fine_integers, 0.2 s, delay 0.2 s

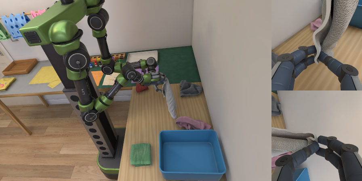R 478 -49 338, 94 25 -24, 28 -11 96, 0, tips 0 -4 142, 12 10 147, -12 3 143. L 478 42 156, 63 -58 -51, -75 -63 -22, 0, tips 0 9 145, 12 -7 146, -12 -7 147. Base. Camera 508 -933 1062, -18 73 -66, 98 9 -17
47826,-4907,33782,13916,15209,13572,0,0,-398,14174,1152,1002,14668,-1151,291,14349,47798,4170,15602,22309,-12158,14052,0,0,856,14535,1152,-725,14649,-1151,-739,14674,0,0,0

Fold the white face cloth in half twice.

48024,-4525,33782,13911,15184,13525,0,0,364,13847,1152,-183,14146,-1152,-123,14193,48013,3204,14985,22078,-11566,13606,2333,0,2326,14533,1152,-2198,14647,-1152,-2207,14673,15,-5,0
